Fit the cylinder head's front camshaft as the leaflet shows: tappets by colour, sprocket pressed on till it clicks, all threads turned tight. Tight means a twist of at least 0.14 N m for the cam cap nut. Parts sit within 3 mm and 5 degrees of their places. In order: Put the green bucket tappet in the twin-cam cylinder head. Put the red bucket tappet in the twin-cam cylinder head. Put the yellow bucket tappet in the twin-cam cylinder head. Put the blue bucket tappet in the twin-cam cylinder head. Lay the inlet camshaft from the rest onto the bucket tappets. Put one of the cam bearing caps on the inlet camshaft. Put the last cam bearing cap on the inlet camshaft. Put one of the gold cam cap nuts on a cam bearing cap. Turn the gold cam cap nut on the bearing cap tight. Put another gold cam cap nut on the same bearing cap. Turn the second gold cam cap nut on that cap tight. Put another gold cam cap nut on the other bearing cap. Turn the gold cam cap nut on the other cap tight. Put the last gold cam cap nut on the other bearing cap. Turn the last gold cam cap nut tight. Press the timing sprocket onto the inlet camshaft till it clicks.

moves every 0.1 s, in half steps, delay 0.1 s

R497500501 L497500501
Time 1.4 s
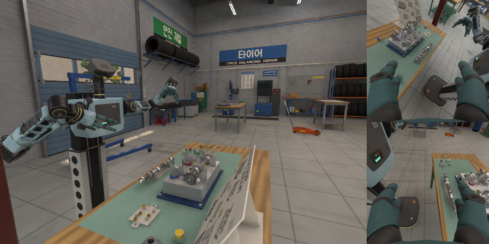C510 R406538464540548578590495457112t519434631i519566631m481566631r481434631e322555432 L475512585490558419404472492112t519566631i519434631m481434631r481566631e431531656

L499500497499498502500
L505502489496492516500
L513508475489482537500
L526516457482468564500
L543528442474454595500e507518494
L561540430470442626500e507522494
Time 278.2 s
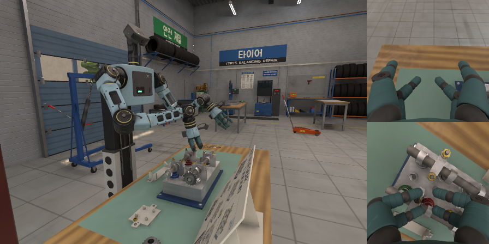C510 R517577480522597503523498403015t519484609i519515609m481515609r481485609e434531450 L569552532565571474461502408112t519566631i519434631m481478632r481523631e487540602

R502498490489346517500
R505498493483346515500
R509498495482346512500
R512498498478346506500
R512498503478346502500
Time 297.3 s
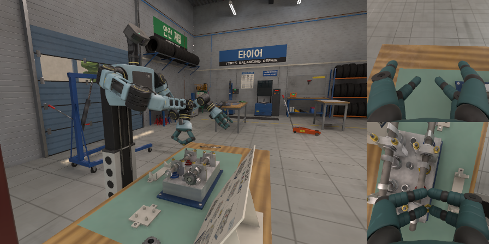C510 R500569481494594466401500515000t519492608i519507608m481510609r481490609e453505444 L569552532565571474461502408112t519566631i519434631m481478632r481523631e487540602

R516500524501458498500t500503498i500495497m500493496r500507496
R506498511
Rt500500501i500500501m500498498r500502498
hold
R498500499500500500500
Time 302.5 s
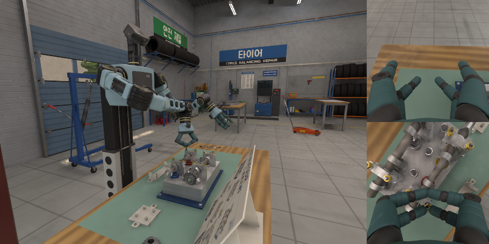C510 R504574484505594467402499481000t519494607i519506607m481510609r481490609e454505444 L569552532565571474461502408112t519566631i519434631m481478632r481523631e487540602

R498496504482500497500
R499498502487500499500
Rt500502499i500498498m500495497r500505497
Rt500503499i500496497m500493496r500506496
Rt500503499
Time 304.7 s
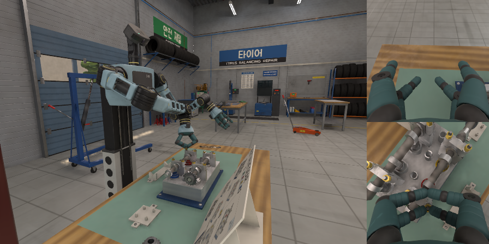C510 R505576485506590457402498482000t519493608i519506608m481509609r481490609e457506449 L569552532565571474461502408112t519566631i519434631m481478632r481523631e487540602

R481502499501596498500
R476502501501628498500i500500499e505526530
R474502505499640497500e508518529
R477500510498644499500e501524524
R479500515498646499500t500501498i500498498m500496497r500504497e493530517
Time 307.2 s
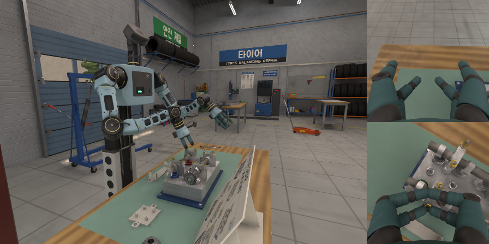C510 R509576490541591501502500400000t519494607i519505607m481509608r481490609e419539454 L569552532565571474461502408112t519566631i519434631m481478632r481523631e487540602

R496500483497596497500t500498501e514522566
R497500490497552497500i500502501
hold
Rt500503498i500497498m500495497r500506497
Rt500505496i500493495m500491494r500510494
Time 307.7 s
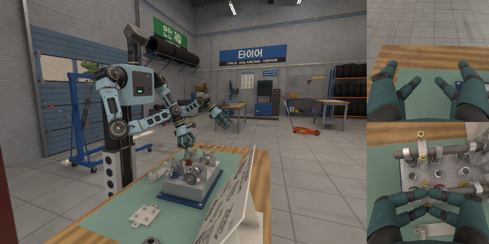C510 R509576487537591479451500413000t519492608i519508608m481509608r481490609e421544466 L569552532565571473461502408112t519566631i519434631m481478632r481523631e487539601

R498500499500500500500
hold
Rt500503498
Ri500496496
Rt500502498
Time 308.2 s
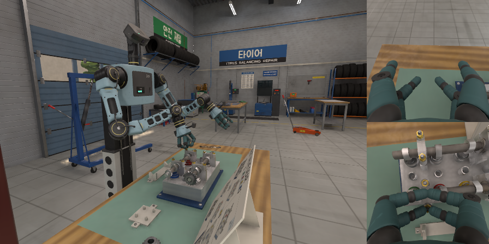C510 R508576487536591480450501414000t519494607i519505606m481509608r481490609e421544466 L569552532565571473461502408112t519566631i519434631m481478632r481523631e487540602

R498500499500498500500t500501498i500497497m500492494r500509494
R501500498500496504500t500496500i500503500m500497497r500504497
R501498498503496508500t500491502i500509502m500503499r500498499
R501498498504496510500t500489503i500512503m500506501r500495500
R501498503504476510500t500492502i500509503m500507501r500495501
R504498512503432508500t500497501m500505501
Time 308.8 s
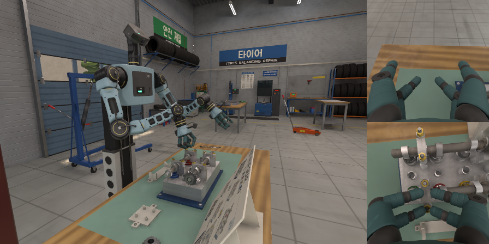C510 R509576487532593482451500413012t519485608i519514608m481512608r481488608e423543467 L569552532565571474461502408112t519566631i519434631m481478632r481523631e487540602

R503498519501388503500m500502501e497476434
R499498523500360500500e497466419
R495498524501348498500t500501500i500499500e504460417
R490496524501344498500
R486496523503344499500
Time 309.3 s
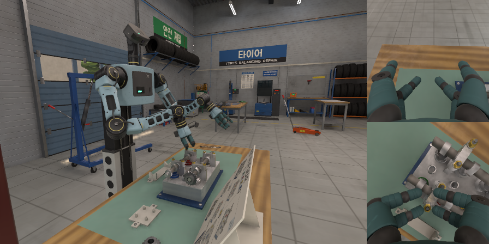C510 R509577492532594509529499404016t519484609i519516609m481515609r481485609e423539456 L569552532565571473461502408112t519566631i519434631m481478632r481523631e487540602

R481496520503344499500t500501500
R478496517503344499500
R474498511503344499500
R474498506503344499500
R472498499502346501500
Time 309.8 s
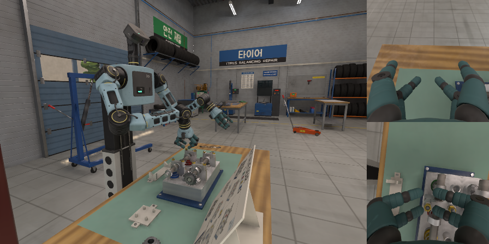C510 R505577496506594533598500482014t519485609i519515609m481515609r481485609e430531447 L569552532566571474461502408112t519566631i519434631m481478632r481523631e487540602

R474496494500346500500
R476496490500346500500
R478498485500346500500
R482498480500346500500
R486498477500346500500
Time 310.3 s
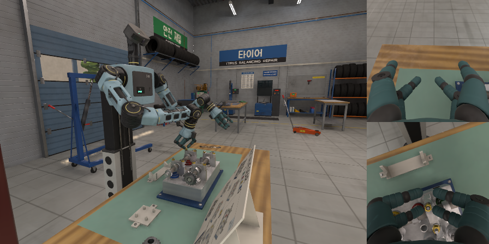C510 R499577494473594521561499579014t519485609i519515609m481515609r481485609e443523448 L569552532566571474461502408112t519566631i519434631m481478632r481523631e487540602

R493498475498346499500
R497500475498346499500
R504498476498346499500
R507498477498346499500e527460498
R513498479498346499500
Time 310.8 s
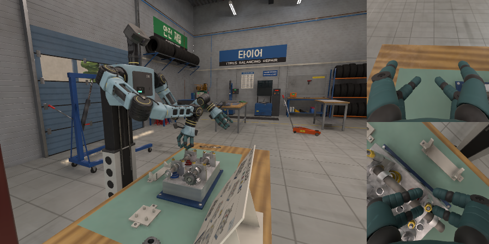C510 R498577488470594486458500591014t519485609i519515609m481515609r481485609e453516452 L569552532565571474461502408112t519566631i519434631m481478632r481523631e487540602

R517500481498346499500
R521500487499346502500
R518500492499368502500
R510498496499414502500
hold
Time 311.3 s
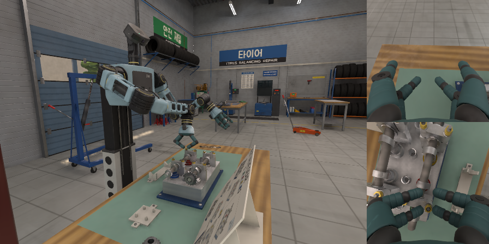C510 R503577484497594466400500510014t519485609i519515609m481515609r481485609e455508448 L569552532565571474461502408112t519566631i519434631m481478632r481523631e487540602

R500498500
R499500502501498498500
hold
hold
Rt500504500i500495500m500495500r500505500
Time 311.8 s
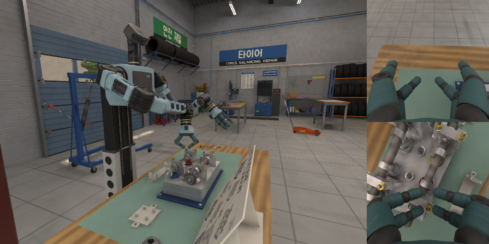C510 R504577484501594466400500499014t519485609i519515609m481515609r481485609e455507447 L569552532565571474461502408112t519566631i519434631m481478632r481523631e487539602

Rt500505500
R496500498m500495500r500505500
Rt500505500i500495500m500495500r500505500
Rt500505500i500495500m500495500r500505500
Rt500505500i500495500m500500499r500505500
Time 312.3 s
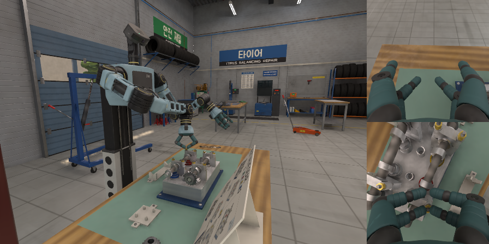C510 R504577484501594466400500499003t519491609i519510609m481510609r481490609e454507447 L569552532565571474461502408112t519566631i519434631m481478632r481523631e487539602

Rt500504500i500495500m500501499r500500499
R498502499t500500499i500499498m500497497r500503497
R496504500500504500500i500499498m500496498
R488502502500544500500t500501498i500498497m500494498r500504498
R481502503500590500500t500502499i500498498
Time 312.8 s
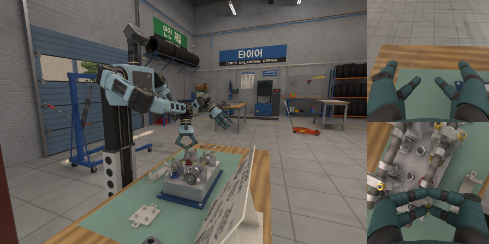C510 R504577484500594466400500501000t519493608i519507608m481510609r481491609e454507447 L569552532565571474461502408112t519566631i519434631m481478632r481523631e487539602

R477502508499630502500i500498499r500505498
R478502512499648502500t500501500m500495498
R480502518499654502500
R483502521499656502500e488530513
R488504523499656502500
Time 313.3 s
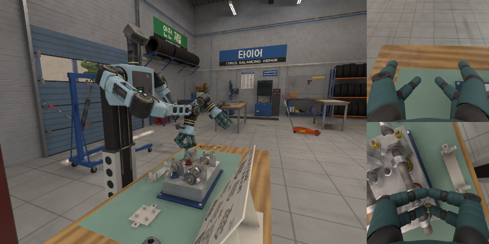C510 R499576487474594480439500579000t519494609i519507608m481510610r481491610e454513451 L569552532566571474461502408112t519566631i519434631m481478632r481523631e487539602

R494504526499656502500
R500504526499656502500
R505502526501656503500
R511502522502656501500
R516502519502656501500
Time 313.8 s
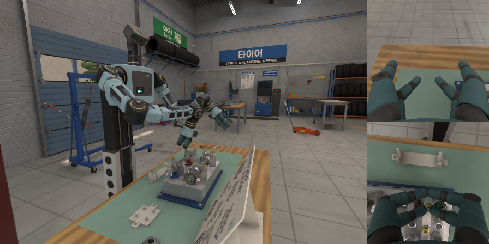C510 R498577493470594514542500591000t519494609i519507608m481510610r481491610e448520451 L569552532565571473461502408112t519566631i519434631m481478632r481523631e487540602

R520502515502656501500
R522502509501656503500e436534482
R524504504504656502500
R524504499502656501500
R525504493503656499500
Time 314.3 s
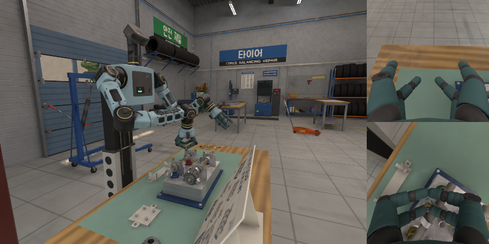C510 R503577496499594533600500505000t519494609i519507608m481509610r481490610e436528447 L569552532565571473461502408112t519566631i519434631m481478632r481523631e487540602

R522502488502656501500
R520502482503656499500
R515502478503656499500
R511504474503656499500
R507504473501656498500
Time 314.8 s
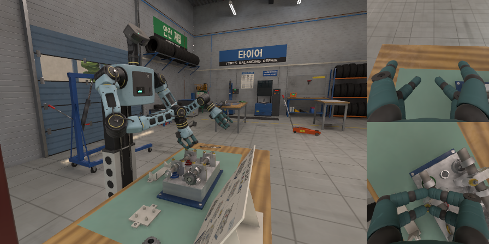C510 R509577493529594517551500414000t519494609i519507608m481509610r481490610e425535450 L569552532565571473461502408112t519566631i519434631m481478632r481523631e487540602

R501504472501656498500
R496502472501652498500e505532582
R493502480499614497500
R495502487499566497500
hold
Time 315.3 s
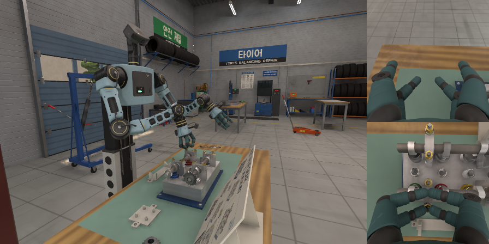C510 R509577488531594486457500410000t519494609i519507608m481509610r481490610e424542465 L569552532565571474461502408112t519566631i519434631m481478632r481523631e487540601

hold
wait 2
Rm500496498r500505498
R499500497t500497500i500502500m500500498r500501498
Rt500493500i500506500m500504499r500497499
R500498500500492500500t500492500i500508500m500506499r500495499
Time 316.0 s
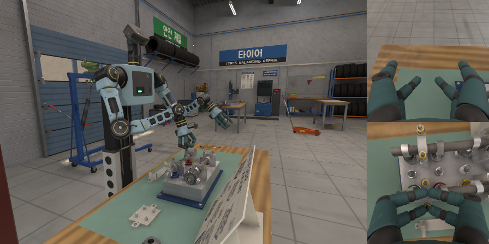C510 R509577487530594483451500413000t519492609i519508608m481509609r481490610e424543466 L569552532565571473461502408112t519566631i519434631m481478632r481523631e487539602

R501498507500452500500i500507501r500495500
R502496516500406500500
R499498523500368500500e493470422
R496498524501352498500
R492498525501346498500
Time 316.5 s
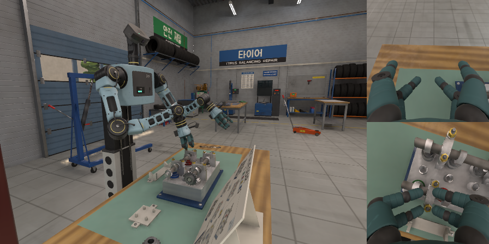C510 R509577490534594499500499400013t519485609i519515609m481515609r481485609e423541460 L569552532565571473461502408112t519566631i519434631m481478632r481523631e487540602

R488498523503346499500
R483498521503346499500
R478498517503346499500
R476498512503344499500
R474496506502344501500
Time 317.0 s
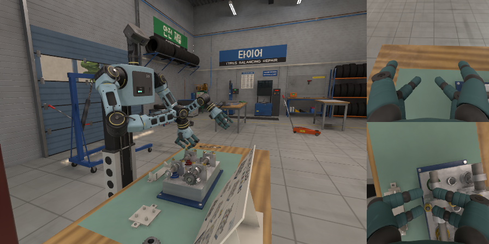C510 R506577495516594529588499453014t519485609i519515609m481515609r481485609e427533448 L569552532565571474461502408112t519566631i519434631m481478632r481523631e487540602

R473496502502344501500
R473498498500346500500
R473498491500346500500
R477498486500346500500
R482496482500346500500
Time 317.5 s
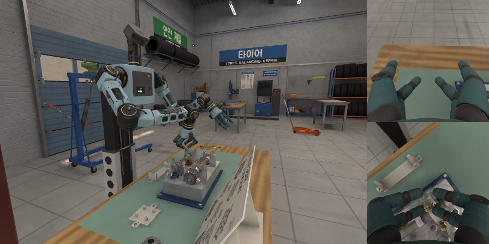C510 R500577495481594528582499557014t519485609i519515609m481515609r481485609e440525447 L569552532566571474461502408112t519566631i519434631m481478632r481523631e487540602

R485498479500346500500
R491498475499346502500
R495498474497346501500
R502498475498346499500
R506498474498346499500e530460501
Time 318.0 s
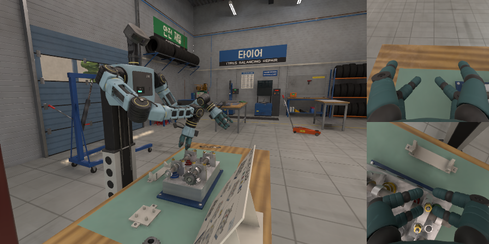C510 R498577489467594496487500599014t519485609i519515609m481515609r481485609e451518451 L569552532565571474461502408112t519566631i519434631m481478632r481523631e487540602

R511498479500346500500
R515498480498346499500
R519500486500346500500
R519500491498354499500
R515498495500394500500
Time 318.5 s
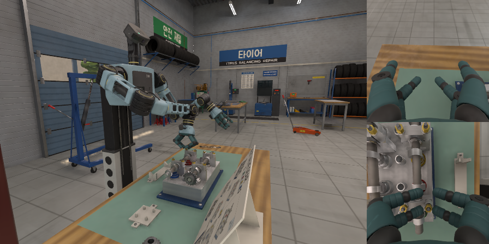C510 R502577485489594468406500534014t519485609i519515609m481515609r481485609e455510450 L569552532565571474461502408112t519566631i519434631m481478632r481523631e487539602

hold
hold
R497500501500496500500
R497500501
hold
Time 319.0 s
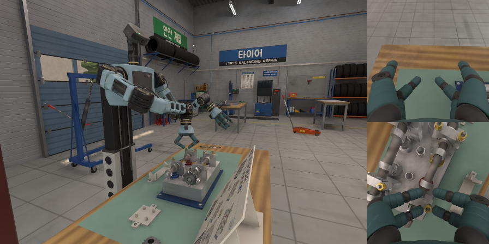C510 R504577484501594466400500499014t519485609i519515609m481515609r481485609e454507447 L569552532565571474461502408112t519566631i519434631m481478632r481523631e487539602

Rt500505500i500495500m500495500r500505500
R498500499
Ri500495500r500505500
Rt500505500i500495500m500495500r500505500
Rt500505500i500495500m500495500r500505500
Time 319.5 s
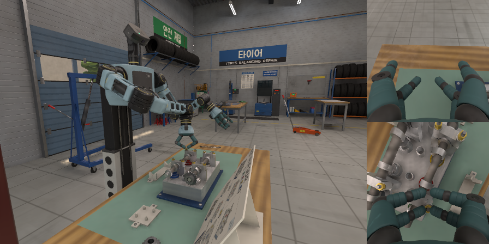C510 R504577484500594466400500499004t519490609i519511609m481511609r481489609e455507447 L569552532565571474461502408112t519566631i519434631m481478632r481523631e487539602

Ri500495500m500500501r500505500
Rt500499500i500499499m500499499r500501499
R498504499t500500498i500497497m500496496r500504496
R491504501500526500500t500500499i500499498m500497497r500502497
R484502502500572500500t500503498i500496496m500494496r500506496
R478502506500616500500m500494496r500506496
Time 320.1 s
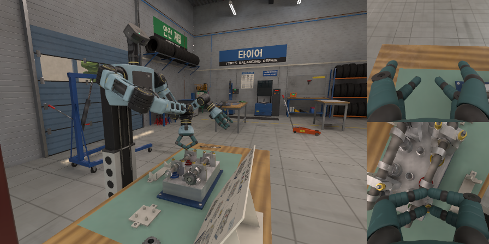C510 R504577484500594466400500502000t519493608i519507608m481510609r481491609e455508447 L569552532565571474461502408112t519566631i519434631m481478632r481523631e487539602

R476502512500642500500t500501500i500500499m500497498r500503498
R478502517499652502500t500499501m500497499e497530523
R481502520499654502500
R486500524499656502500t500499500
R491500527499656502500t500501499i500497499m500495498r500504498
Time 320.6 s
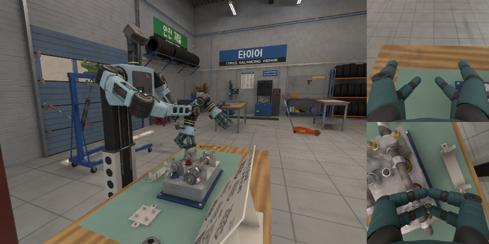C510 R499577487473594480440500580000t519493609i519507608m481510609r481491609e454514451 L569552532566571474461502408112t519566631i519434631m481478632r481523631e487540602

R496502526501656503500t500504497i500494496m500492495r500508495
R503502525501656503500t500505496i500492494m500490493r500510493
R508502523502656501500t500503497i500495496m500492494r500508494
R513502521502656501500t500499500i500501500m500497498r500503498
R517502518502656501500
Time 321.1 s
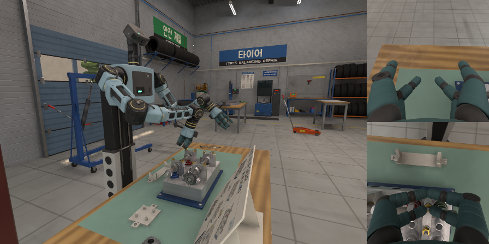C510 R498577493470594515544500590000t519494607i519505607m481510609r481491609e447521450 L569552532565571473461502408112t519566631i519434631m481478632r481523631e487540602

R521502513501656503500t500499501e437534480
R523502507501656503500
R525500502502656501500t500501499i500498499m500496497r500504497
R523500497503656499500t500504498i500495497m500493495r500508495
R523500490503656499500t500505496i500492495m500490493r500510493
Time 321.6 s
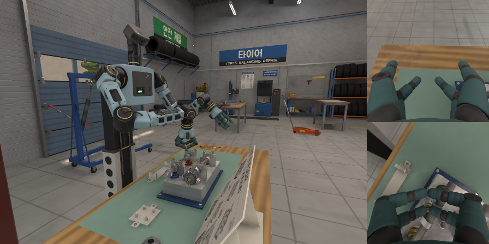C510 R503577496499594533600500503000t519493608i519507607m481510609r481490609e434528447 L569552532565571473461502408112t519566631i519434631m481478632r481523631e487540602

R521500485503656499500t500503498i500495497m500492495r500509495
R518500482503656499500t500500501i500500501m500497498r500504498
R514502477503656499500t500498501i500502501m500498499r500503499
R508502475501656498500r500503498
R502502473501656498500
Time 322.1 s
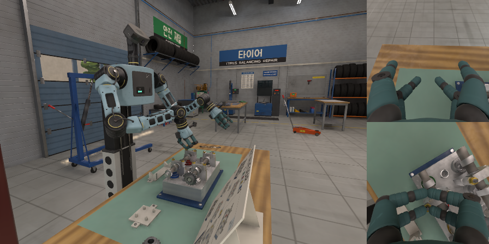C510 R508577493529594516549500413000t519493608i519506608m481509609r481490609e424536451 L569552532565571474461502408112t519566631i519434631m481478632r481523631e487540602

R498502473500656500500t500501499i500498498m500496497r500505497e503534581
R495500476500630500500t500504498i500495496m500493495r500508495
R495500485498584499500t500506496i500492494m500491493r500511493
Rt500505497i500493495
Rt500501499i500499499m500495496r500506496
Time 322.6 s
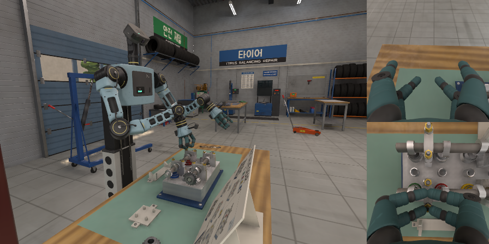C510 R509577488530594486456500410000t519494607i519506607m481509609r481490609e424543465 L569552532565571474461502408112t519566631i519434631m481478632r481523631e487539602

Rt500498501i500502501m500498499r500503499
hold
hold
R499500497t500498501i500503501m500500499r500501499
R499498497t500495501i500506502m500503500r500498500
Rt500493501i500508502m500505500r500495500
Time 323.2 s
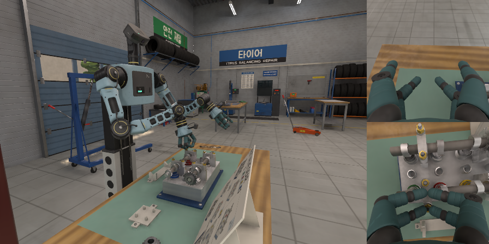C510 R509577488530594483451500413001t519491608i519508608m481510609r481490609e424543466 L569552532565571473461502408112t519566631i519434631m481478632r481523631e487539602

R498496499500492500500r500495500
R499496508500452500500m500504500
R501496518501404498500m500502500
R501498524501368498500e493470422
R498500525501352498500
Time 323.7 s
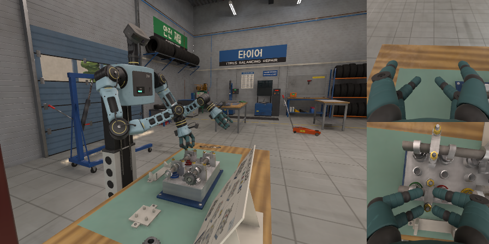C510 R509577489533594493479500402014t519485609i519515610m481515609r481485609e423542463 L569552532565571473461502408112t519566631i519434631m481478632r481523631e487539602

R493498523501346498500
R486498523502346501500
R483498521502344501500
R478498517502346501500
R476498512503344499500
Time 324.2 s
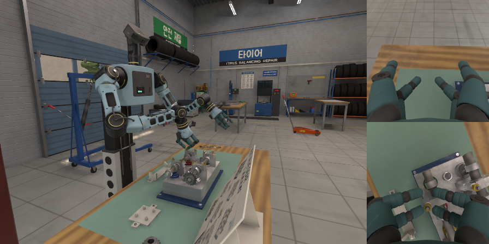C510 R507577495522594525576499435014t519485609i519515610m481515609r481485609e426534449 L569552532565571474461502408112t519566631i519434631m481478632r481523631e487540602

R474498506503344499500
R473496502503344499500
R473496498502346501500
R473498491500346500500
R477498486499346502500
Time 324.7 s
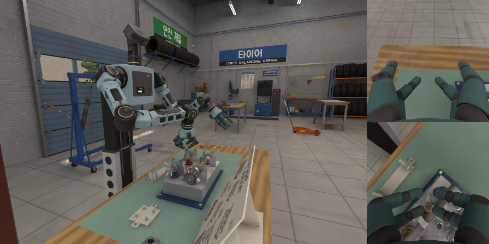C510 R501577495488594531592499538014t519485609i519515610m481515609r481485609e437526446 L569552532566571474461502408112t519566631i519434631m481478632r481523631e487540602

R482498482500346500500
R485498479499346502500
R490498477498346499500
R495498474498346499500
R502498475498346499500
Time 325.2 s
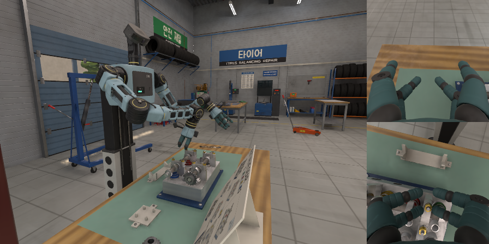C510 R498577491467594503509500600014t519485609i519515610m481515609r481485609e449519451 L569552532565571474461502408112t519566631i519434631m481478632r481523631e487540602

R506498474498346499500e530460501
R511498479498346499500
R515498480497346501500
R519500486499346502500
R519500491499354502500
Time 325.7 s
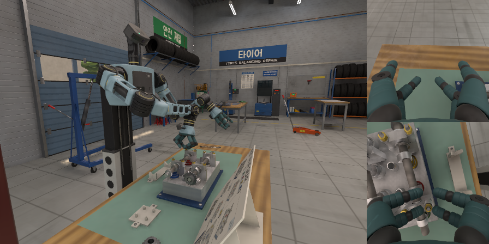C510 R501577485482594471415501553014t519485609i519515610m481515609r481485609e455512451 L569552532565571474461502408112t519566631i519434631m481478632r481523631e487539602

R515498495500396500500
R505498498500442500500
R500498500
hold
hold
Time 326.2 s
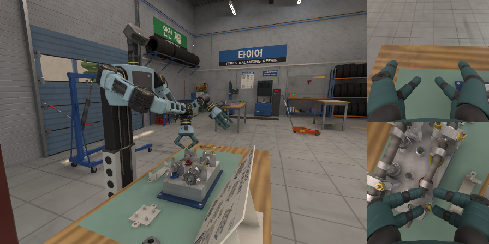C510 R504577484500594466400500499014t519485609i519515610m481515609r481485609e455507447 L569552532565571474461502408112t519566631i519434631m481478632r481523631e487539602

hold
Rt500505500i500494499m500495500r500505500
R498500499
Rt500505500m500495500r500505500
Rt500505500i500495500m500495500r500505500
R497500501t500505500i500495500m500495500r500505500
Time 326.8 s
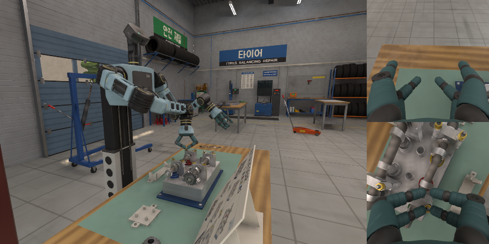C510 R504577484500594466400500499004t519490609i519510609m481510609r481490609e455507447 L569552532565571474461502408112t519566631i519434631m481478632r481523631e487539602

Rt500505500m500497500r500505500
Rt500500499i500500499m500499499r500501499
R498504499t500501498i500498497m500496496r500504496
R493504501500526500500t500500498i500499498m500497497r500503497
R484502502500572500500t500501499i500497498m500495497r500504497
R478502506500616500500t500501499i500498499
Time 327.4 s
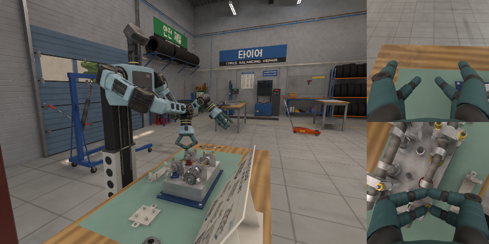C510 R504577484500594466400500501000t519493608i519507608m481510609r481491609e455507447 L569552532565571474461502408112t519566631i519434631m481478632r481523631e487539602

R476502512500642500500t500501500i500499500m500497498r500503498
R478502517499652502500t500501500e497530523
R481502520499656502500t500501500
R486502524499656502500t500500499
R491500527499656502500
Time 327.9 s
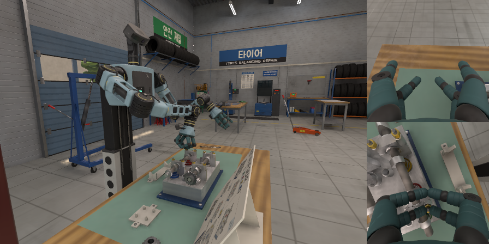C510 R499577487473594480440500580000t519493609i519507608m481510609r481491609e454513451 L569552532566571474461502408112t519566631i519434631m481478632r481523631e487540602

R496500526499656502500
R503500525501656503500
R507500525502656501500t500501499i500498498m500495497r500504497
R512500522502656501500t500504498i500495496m500492495r500508495
R517500518502656501500t500505497i500493495m500490493r500510493
